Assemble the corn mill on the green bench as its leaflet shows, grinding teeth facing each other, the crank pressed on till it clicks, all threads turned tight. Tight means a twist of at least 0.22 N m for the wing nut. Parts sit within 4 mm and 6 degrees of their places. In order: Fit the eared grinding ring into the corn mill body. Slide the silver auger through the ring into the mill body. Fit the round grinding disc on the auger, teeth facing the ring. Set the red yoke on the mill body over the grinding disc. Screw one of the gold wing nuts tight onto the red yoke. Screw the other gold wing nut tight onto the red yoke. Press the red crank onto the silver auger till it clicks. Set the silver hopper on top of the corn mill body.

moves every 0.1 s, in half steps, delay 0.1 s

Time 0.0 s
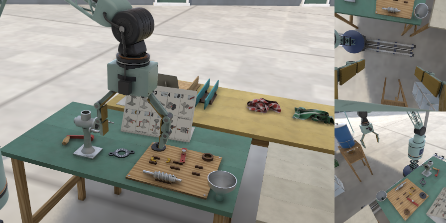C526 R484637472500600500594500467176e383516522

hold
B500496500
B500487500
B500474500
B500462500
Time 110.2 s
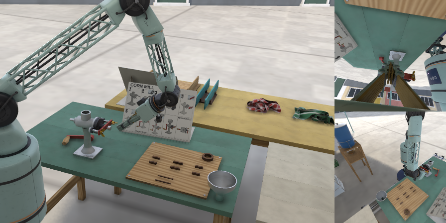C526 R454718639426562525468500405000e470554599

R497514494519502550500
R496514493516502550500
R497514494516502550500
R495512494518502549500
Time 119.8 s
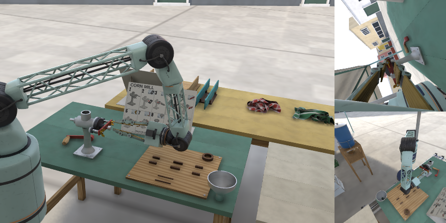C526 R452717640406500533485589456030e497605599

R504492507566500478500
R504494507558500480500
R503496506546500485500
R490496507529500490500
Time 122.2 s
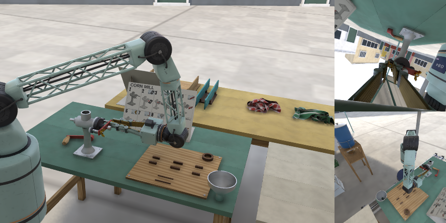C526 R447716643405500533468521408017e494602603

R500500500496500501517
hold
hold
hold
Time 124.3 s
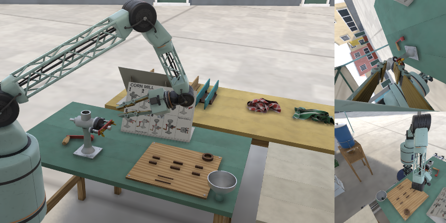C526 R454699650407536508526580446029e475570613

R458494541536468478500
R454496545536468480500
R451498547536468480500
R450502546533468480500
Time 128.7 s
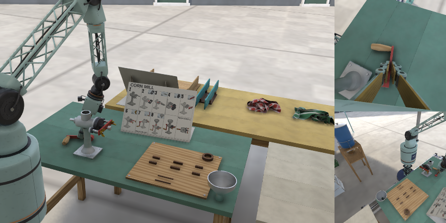C526 R393753677465593492503510599008e412557665

hold
R501492501
R503482500
R503470500
R503464500
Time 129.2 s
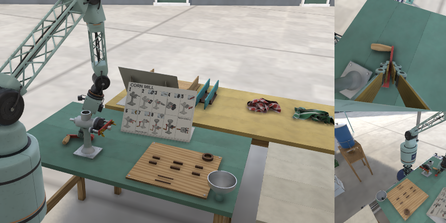C526 R393751677466594492503510599008e412556664

R503466500
R503476500
R501490501
hold
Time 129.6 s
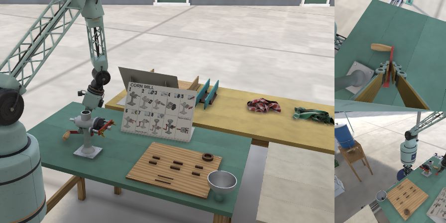C526 R394744677466594492503509600008e410550660

R500498500
hold
R499498501499502501500
R500496508490510498500
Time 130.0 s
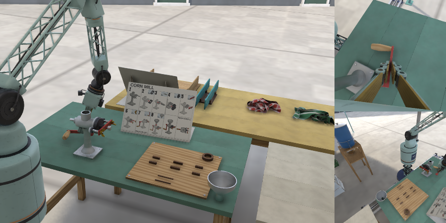C526 R394744677466594492503510599008e410550660

R502492514482516495500
R502490520475520493500
R503492521471524492500
R503492524469528490500
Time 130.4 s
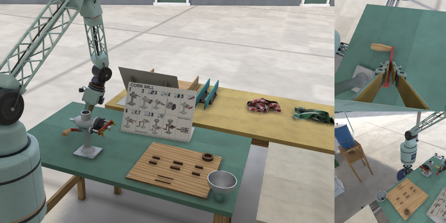C526 R394742680467593483517524596008e407551663

R503490527468530489500
R502488528465532488500
R502488528462536488500
R500490524461536487500
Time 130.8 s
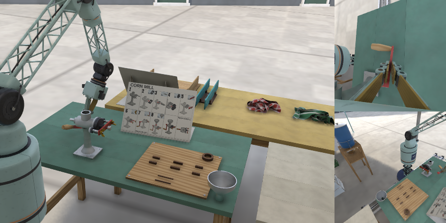C526 R395740686469589466542545579008e402556669

R495490515461536484500
R491488505460534483500
R490486495460534480500
R488488487460532477500
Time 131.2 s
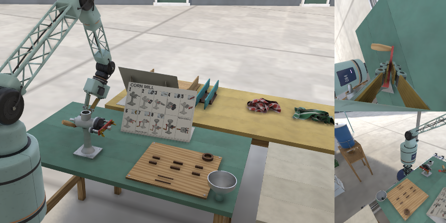C526 R394737689469580449567557548008e400566677

R481488476460530477500
R479488468459528475500
R478486458459528473500
R474486451460526471500
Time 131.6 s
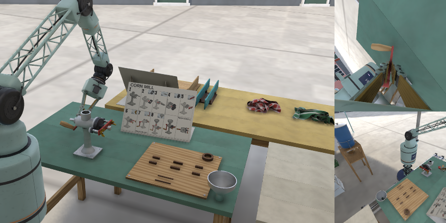C526 R390734683470569434585550514008e397573682

R472486442460524471500
R470486438459522470500
R468486435457522471500
R470486435457522471500
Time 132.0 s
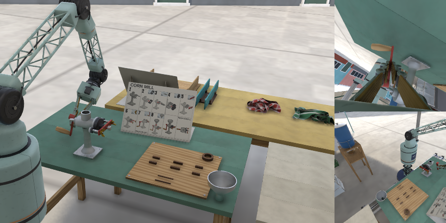C526 R384732670472555421595527485008e393578686

R483488437462520473500
R497490443468518477500
R512494462481512488500
R522496483
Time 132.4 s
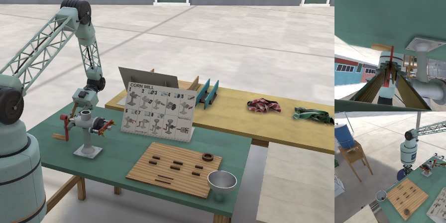C526 R381729657470539413595501467008e393585689

R516498494
hold
R500500500
hold
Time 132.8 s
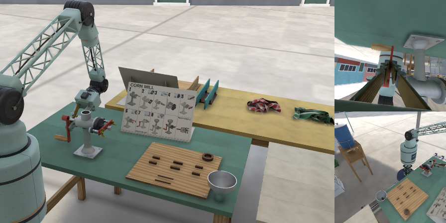C526 R384729656469538413594501466008e397586689

hold
R509500498
R514500495500502500500
R514500495
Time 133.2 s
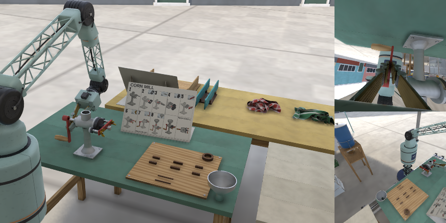C526 R385729655469538413594500467008e397586689

R513500496
R513500496
R513498496
R509498498
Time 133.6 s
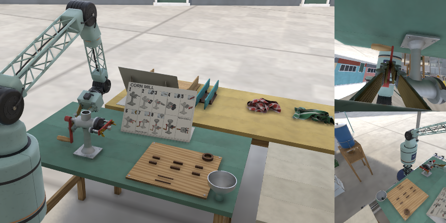C526 R388729654468538413594500466008e400587688

hold
hold
hold
R506498497
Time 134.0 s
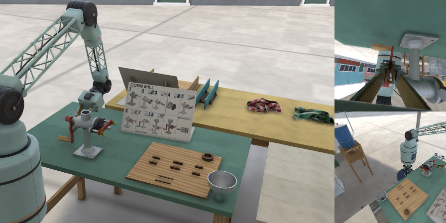C526 R389729654468538413594500466008e401586687

R512498495
R516498494
R519498494
R519498494
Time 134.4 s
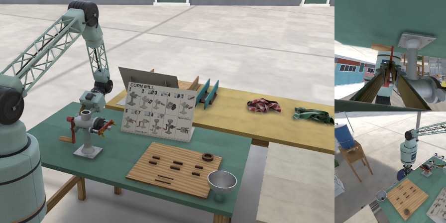C526 R391729653468538413594500465008e403586687

R514498495
R509498498
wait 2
R501498499
R496498501
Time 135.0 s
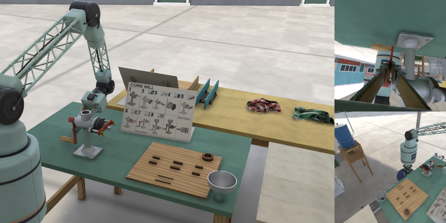C526 R393729653468538414594501465008e405587686

R491498502
R489498502
R491498502
hold
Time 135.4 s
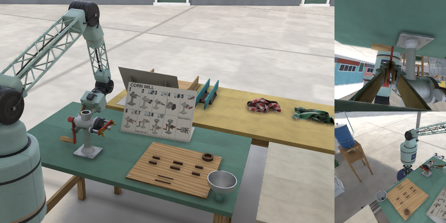C526 R392729653469539413594501466008e403586687

hold
R496498501500502500516
hold
hold
hold
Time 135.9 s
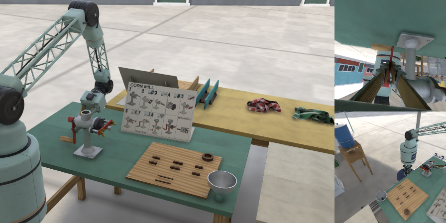C526 R392729653469539413594501466010e403586687

hold
R500502500
hold
hold
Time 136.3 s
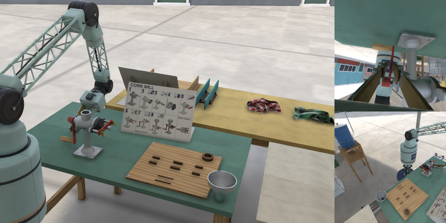C526 R391729653468539413594501466025e403586687

hold
R505494512
R510488526
R516476542500502497500
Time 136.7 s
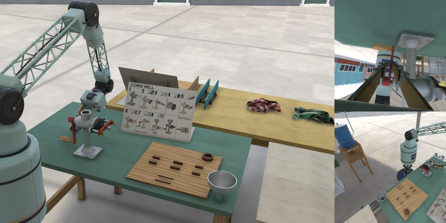C526 R392728655468539413594501466025e403586687

R523460552503504494540
R526434541509506486540
R529414520514510479540
R534410504517512474540
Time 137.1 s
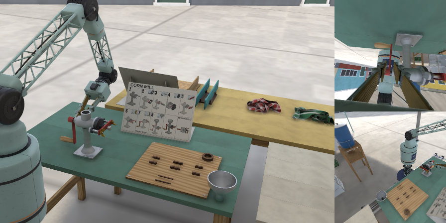C526 R397717664468545417592495462034e403579683

R538416498518514473540
R552430485520518474540
R572450467521522475540
R588470455521524478540
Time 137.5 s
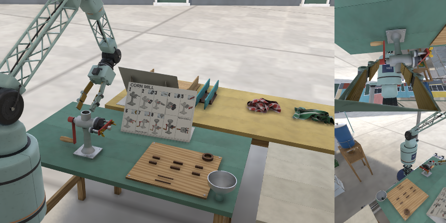C526 R408700662470564429584483449091e404551665

R592482449521522481540
R593490448519520482538
R593496445518520481500
R592502443518520481500
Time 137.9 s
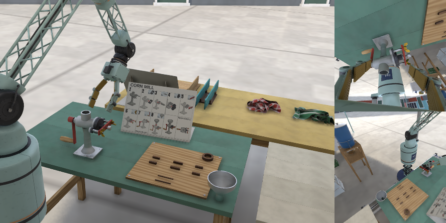C526 R428697650467578446571482432148e415536643

R590504445519520482500
R592508443518518484500
R590510442518518484500
R590512445518518484500
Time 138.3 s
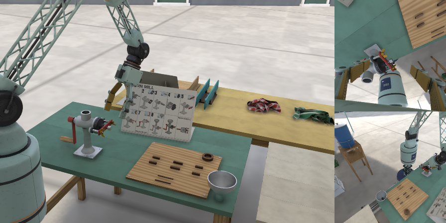C526 R448698637468587463556486418150e425528624

R590512442516518482500
R590514442516520482500
R590514445518520484500
R589516443516518485500
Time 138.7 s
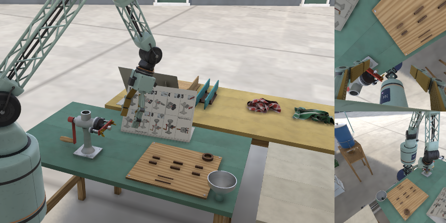C526 R468701625473594481541493409150e434524606

R589518443515518484500
R590518442515518484500
R590516442516518485500
R592518443516518485500
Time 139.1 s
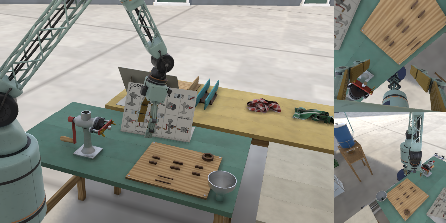C526 R488704612479598496526502404150e443524590

R590518442515516484500
R590518442513516485500
R590518445513516485500
R590518445512516486500
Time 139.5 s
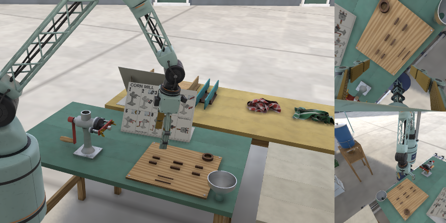C526 R508708599488599510514512402150e452526575

R590518442512516486500
R592518443510514488500
R592520443509512486500
R590518445508510488500
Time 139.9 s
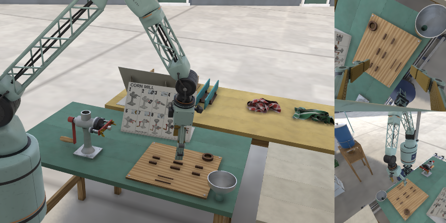C526 R528711586497598520504520402150e461532562

R590518445506508489500
R592520446503506489500
R592520446499502490500
R593520445490496492500
